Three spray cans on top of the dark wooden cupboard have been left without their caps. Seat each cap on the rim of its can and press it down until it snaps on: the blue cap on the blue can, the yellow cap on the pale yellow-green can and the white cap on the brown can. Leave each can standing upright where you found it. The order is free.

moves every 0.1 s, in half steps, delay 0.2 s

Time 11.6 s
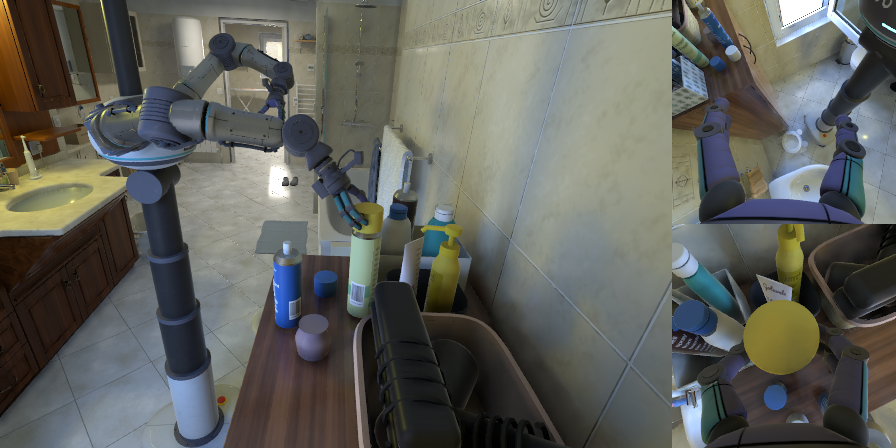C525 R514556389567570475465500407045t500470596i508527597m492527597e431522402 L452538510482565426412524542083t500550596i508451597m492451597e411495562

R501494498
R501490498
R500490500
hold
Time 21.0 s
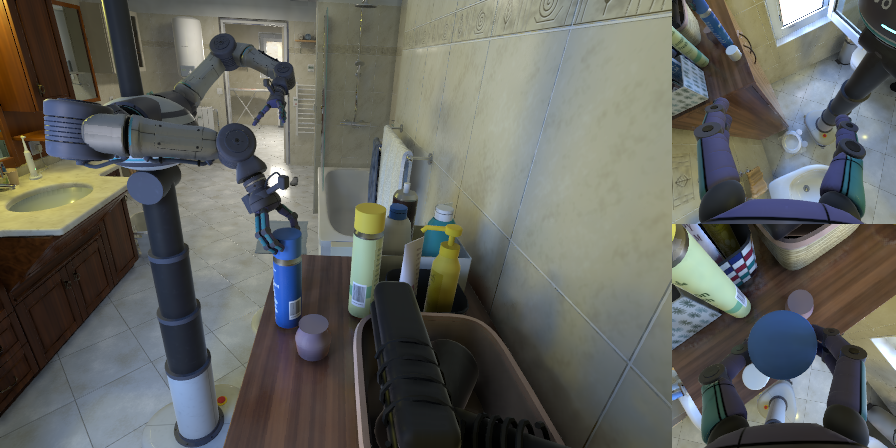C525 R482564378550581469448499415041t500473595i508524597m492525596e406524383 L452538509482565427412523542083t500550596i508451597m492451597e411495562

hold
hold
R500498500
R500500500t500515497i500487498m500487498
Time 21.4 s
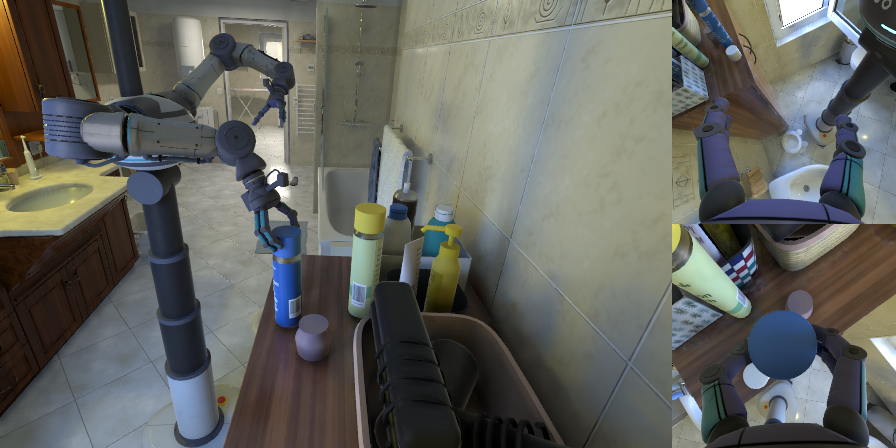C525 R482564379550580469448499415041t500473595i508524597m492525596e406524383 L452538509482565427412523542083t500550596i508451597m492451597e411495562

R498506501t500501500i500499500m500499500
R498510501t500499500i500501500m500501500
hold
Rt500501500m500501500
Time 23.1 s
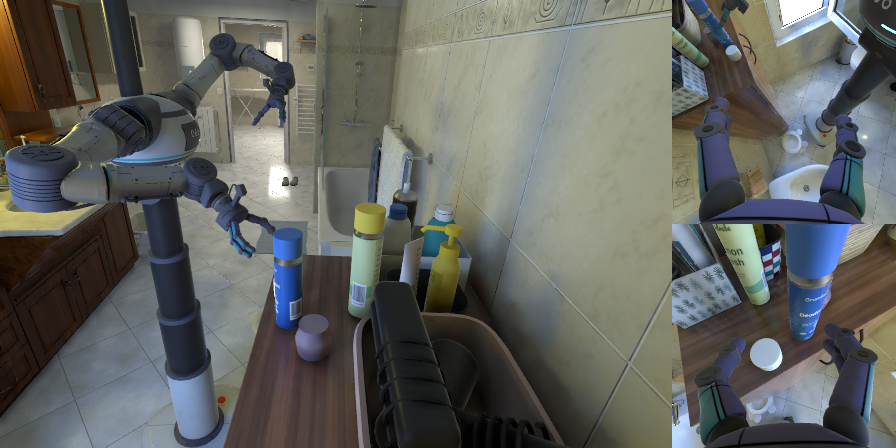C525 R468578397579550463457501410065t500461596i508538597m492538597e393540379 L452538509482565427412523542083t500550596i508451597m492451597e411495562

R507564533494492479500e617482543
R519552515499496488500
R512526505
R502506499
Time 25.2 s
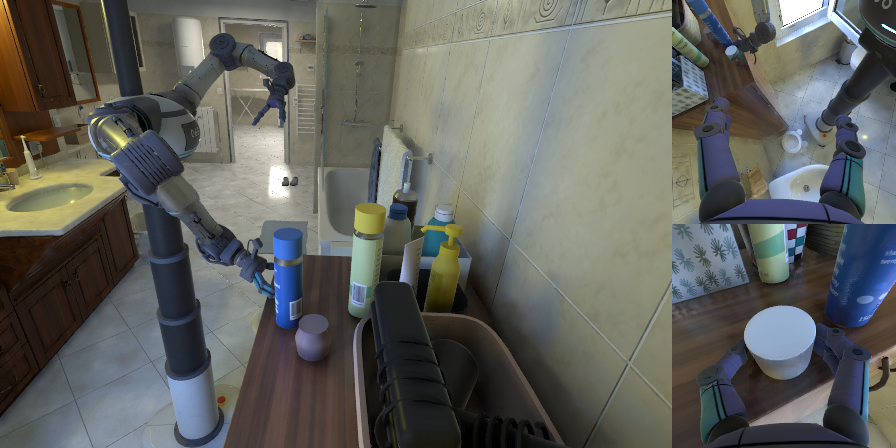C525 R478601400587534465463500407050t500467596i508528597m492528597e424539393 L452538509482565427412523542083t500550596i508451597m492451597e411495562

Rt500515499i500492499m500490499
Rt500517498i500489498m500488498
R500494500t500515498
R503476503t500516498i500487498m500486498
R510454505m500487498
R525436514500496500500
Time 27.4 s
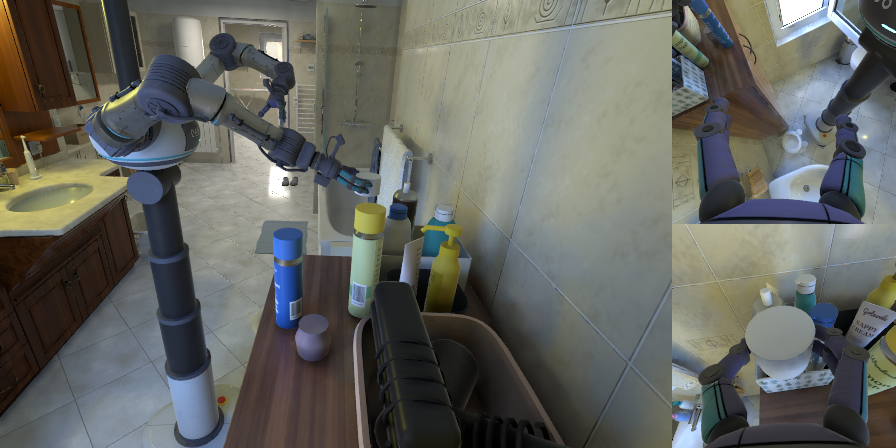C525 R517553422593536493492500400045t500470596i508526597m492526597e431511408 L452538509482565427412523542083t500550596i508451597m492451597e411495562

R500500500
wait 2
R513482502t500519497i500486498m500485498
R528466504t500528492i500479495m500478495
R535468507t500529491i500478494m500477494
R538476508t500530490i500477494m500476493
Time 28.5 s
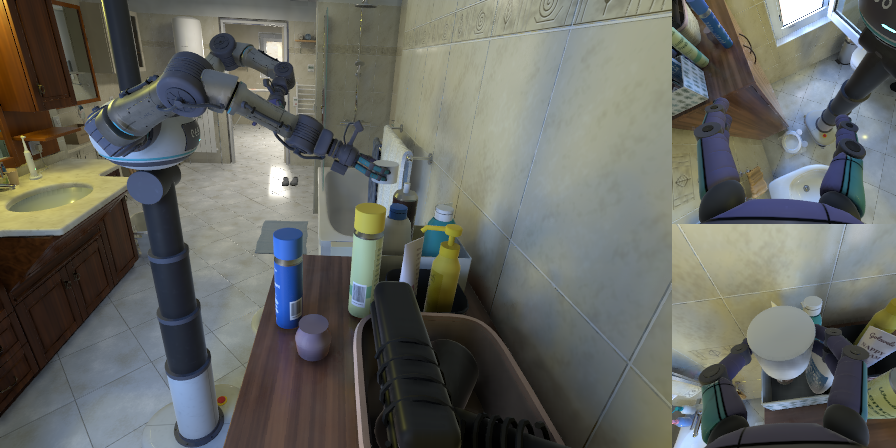C525 R527546424593536493492500400043t500472596i508526597m492526597e437511421 L452538509482565427412523542083t500550596i508451597m492451597e411495562

R529508500499502502500
R526506503500502500500
R520508505
R516514504
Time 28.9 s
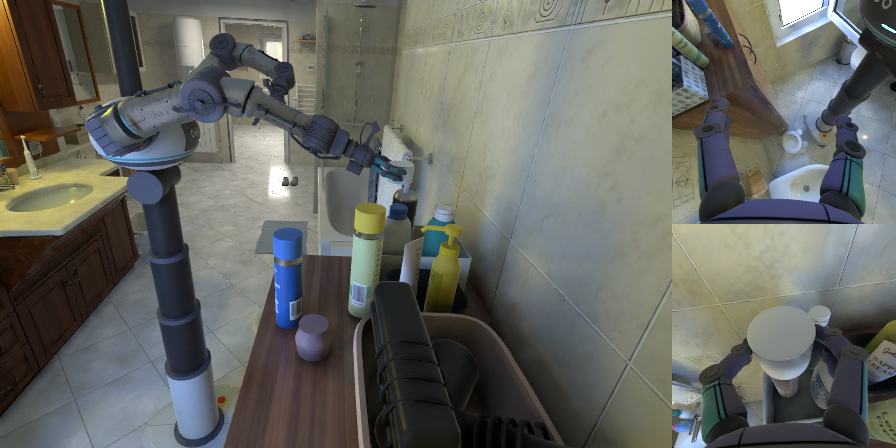C525 R534546425593537492492500400043t500472596i508526597m492526597e442516432 L452538509482565427412523542083t500550596i508451597m492451597e411495562

R510518505500498500500
R506522505
R501520498
R499516498
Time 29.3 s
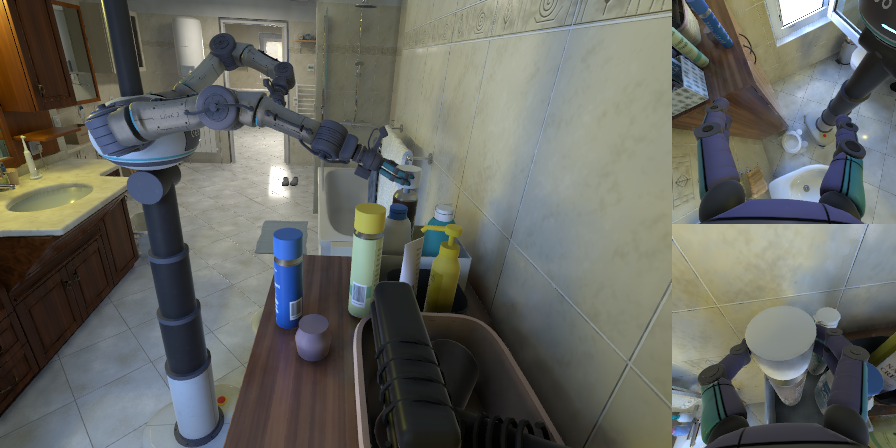C525 R538550426593536494493500400045t500471595i508527597m492527597e444523436 L452538509482565427412523542083t500550596i508451597m492451597e411495562

R499512498
R498514499
R498518501
R502522499
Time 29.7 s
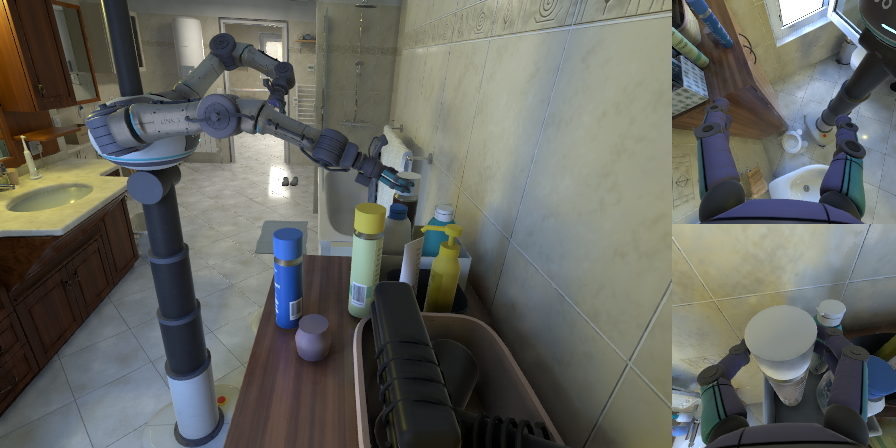C525 R538553426593535493493500400045t500470595i508527597m492527597e444525434 L452538509482565427412523542083t500550596i508451597m492451597e411495562

hold
hold
R502510499
R501502498
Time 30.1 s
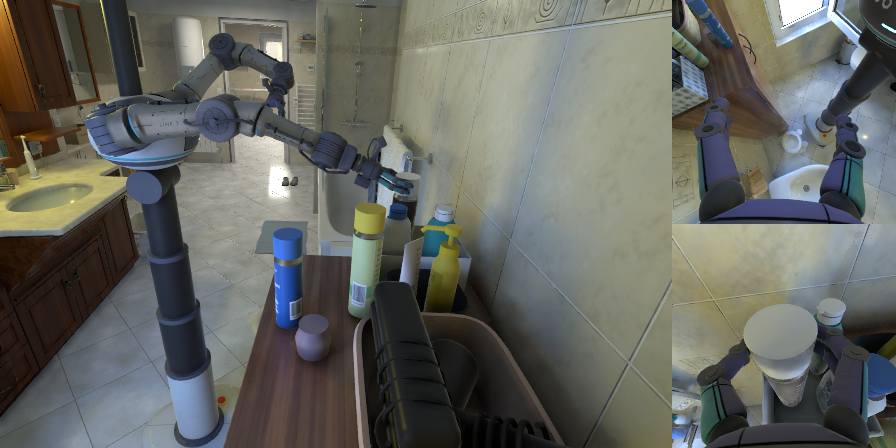C525 R538553426594535493493500400046t500470595i508527597m492527596e444526433 L452538509482565427412524542083t500550596i508451597m492451597e411495562

R501496498
R500490500
R498490501
hold
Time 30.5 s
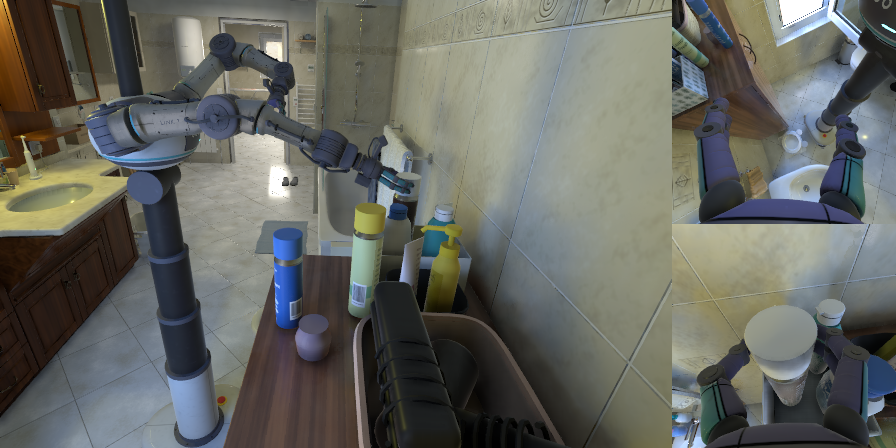C525 R538553426593536493493500400046t500470595i508527597m492527597e444524435 L452538509482565427412523542083t500550596i508451597m492451597e411495562

hold
hold
R500504500t500526493i500479495m500479495
R500508500t500511499i500491499m500491499
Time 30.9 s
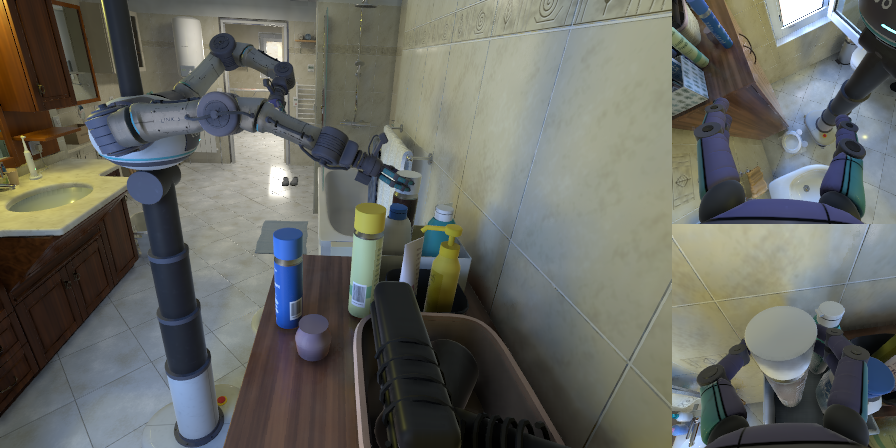C525 R538552426593536493493500400046t500470595i508527597m492527597e444524435 L452538509482565427412523542083t500550596i508451597m492451597e411495562

R498506501t500499500i500500501m500500501
Ri500501500m500501500
hold
Rt500501500i500501500m500501500
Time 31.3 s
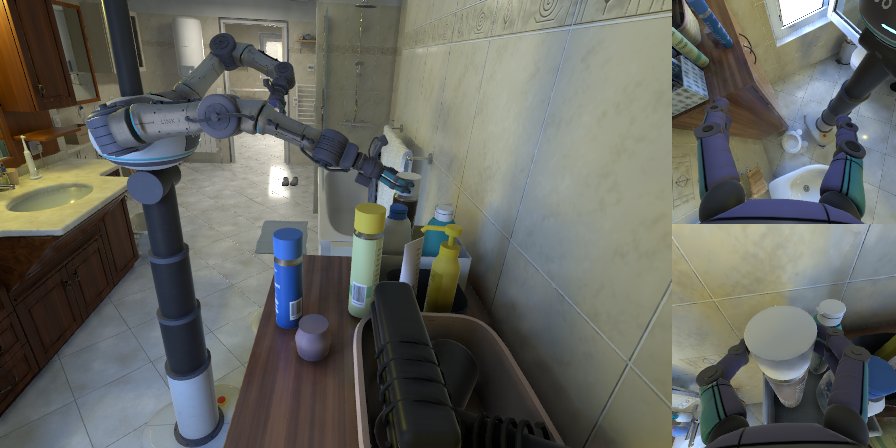C525 R538553426593536493493500400049t500468595i508528597m492528597e444524434 L452538509482565427412523542083t500550596i508451597m492451597e411495562

Rt500499500i500502500m500502500
Rt500495500i500507500m500506500
R500500500t500492500i500507500m500507500
R500502500t500495501
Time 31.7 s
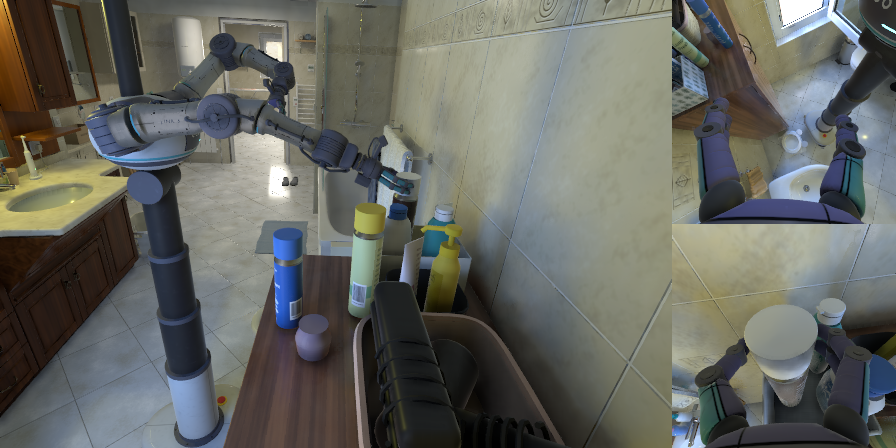C525 R538553426593536493493500400052t500467595i508530597m492530597e444524434 L452538509482565427412523542083t500550596i508451597m492451597e411495562

Rt500499501m500503500
hold
hold
Rt500501500
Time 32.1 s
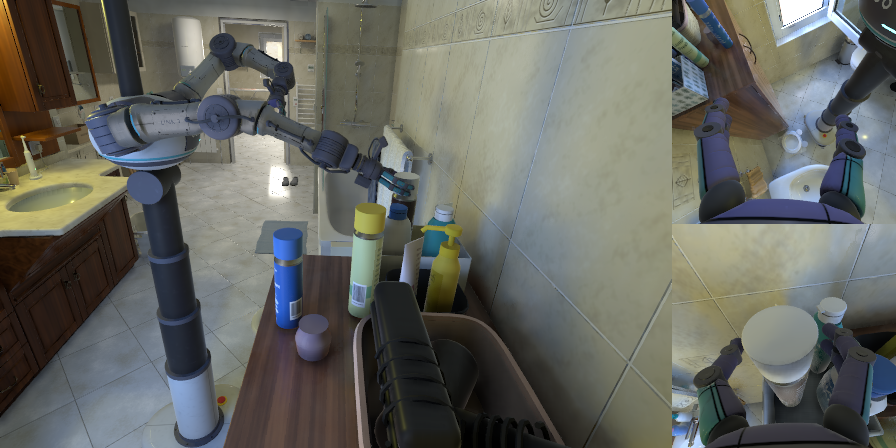C525 R538553426593536493493500400063t500462596i508537597m492536597e444525434 L452538509482565427412523542083t500550596i508451597m492451597e411495562

R494506493501502502500t500497500i500503500m500503500
R486506494t500493500i500507500m500507500e492482459
R484486502500500500500e485476442
R483474507499498498500
R479478506
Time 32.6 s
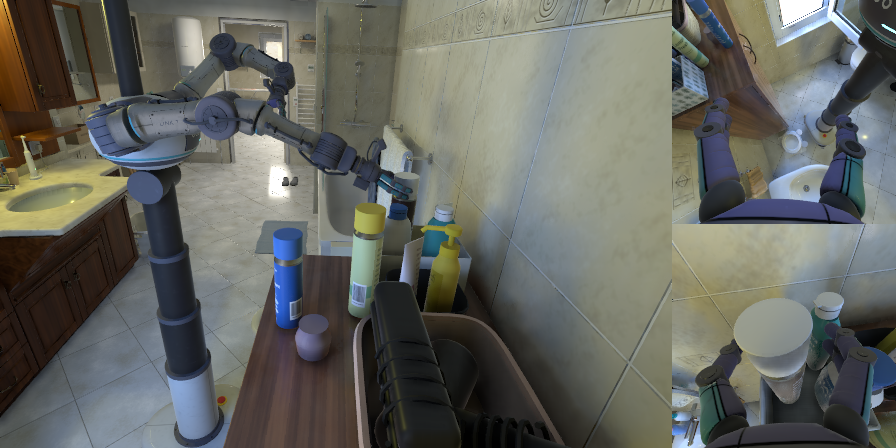C525 R536554425593537492492500400071t500459596i508541597m492540597e442522427 L452538509482565427412523542083t500550596i508451597m492451597e411495562

R457470504
R434460500
R419460494
R417468486
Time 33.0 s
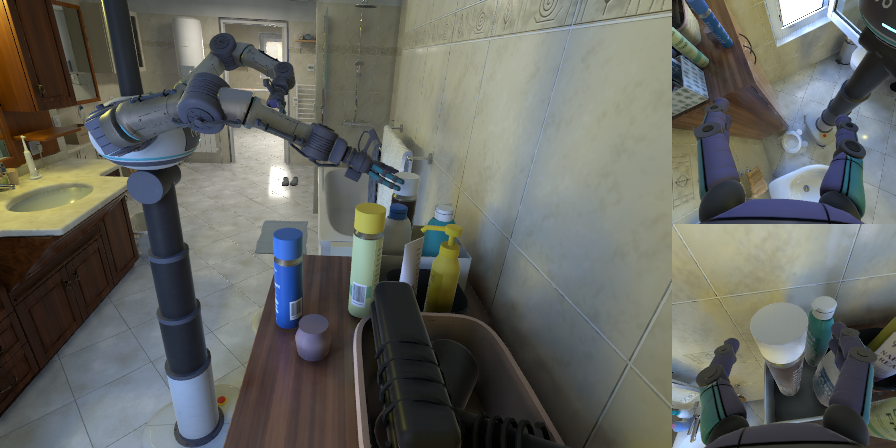C525 R529548426593536493492500400076t500456596i508543597m492543597e436512416 L452538509482565427412523542083t500550596i508451597m492451597e411495562

R430478487
R449486490
R474494495
hold
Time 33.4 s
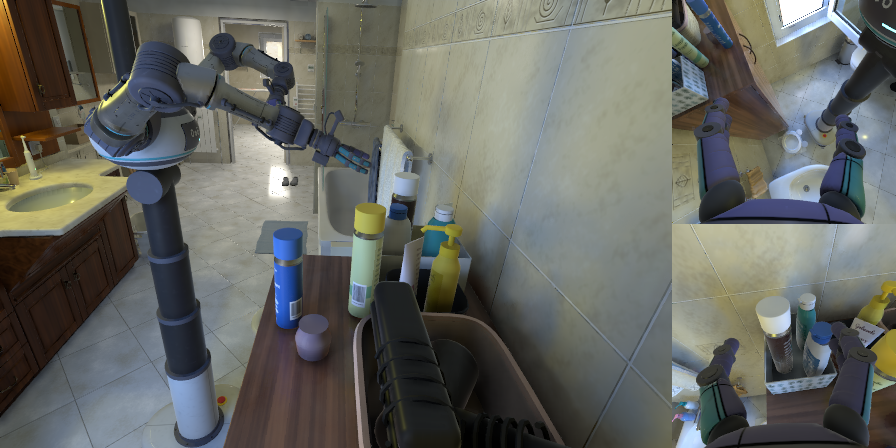C525 R513541423593536493492500400076t500456596i508543597m492543597e425505405 L452538509482565427412523542083t500550596i508451597m492451597e411495562

hold
hold
hold
hold
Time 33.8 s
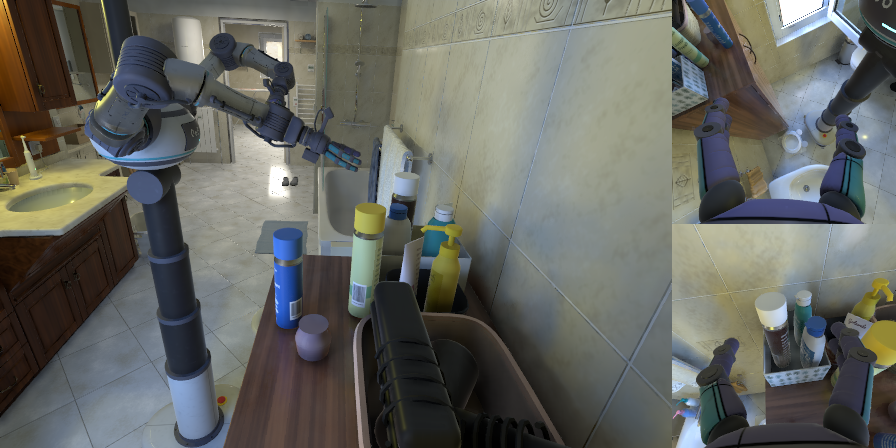C525 R511541423593536493492500400076t500456596i508543597m492543597e424505404 L452538509482565427412523542083t500550596i508451597m492451597e411495562

hold
hold
hold
hold
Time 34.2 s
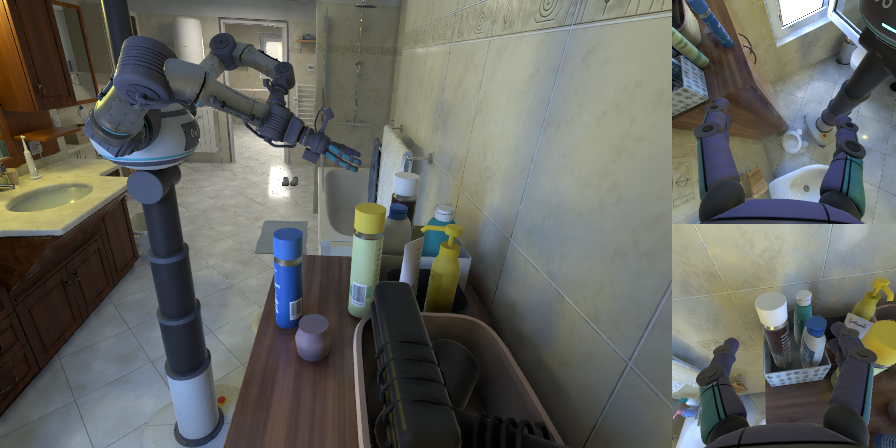C525 R511541423593536493492500400076t500456596i508543597m492543597e424505404 L452538509482565427412523542083t500550596i508451597m492451597e411495562

hold
hold
hold
hold
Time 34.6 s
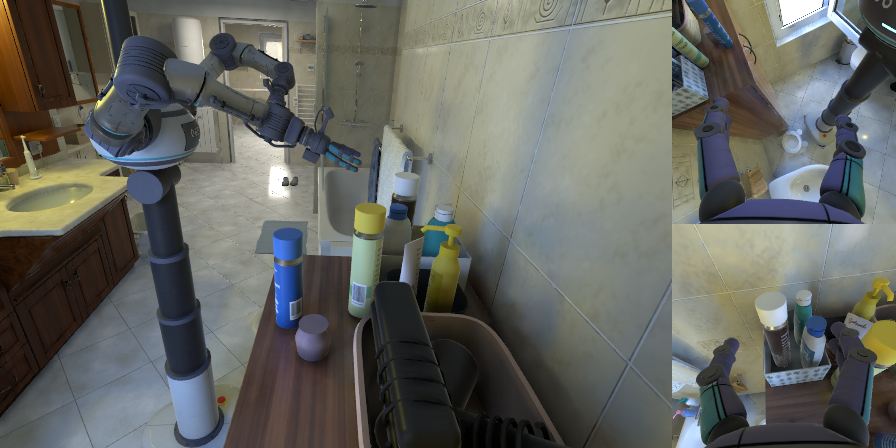C525 R511541423593536493492500400076t500456596i508543597m492543597e424505404 L452538509482565427412523542083t500550596i508451597m492451597e411495562

done
